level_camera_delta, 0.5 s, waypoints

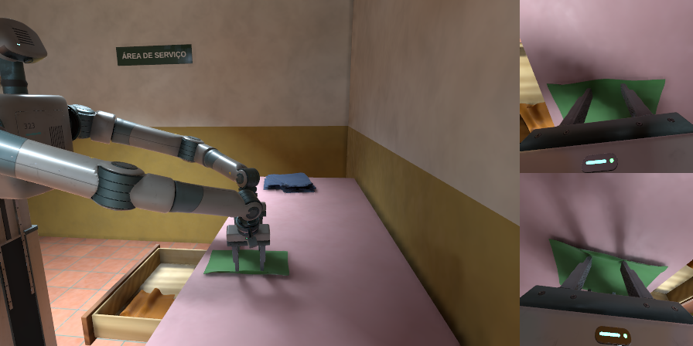R -42 528 968, -1 93 36, -100 0 -3, 69. L -48 528 1107, 0 99 -16, 100 0 3, 69. Base. Camera 1371, 0 22 98, 100 2 0

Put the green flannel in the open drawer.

R503508504500500500500 L502509498
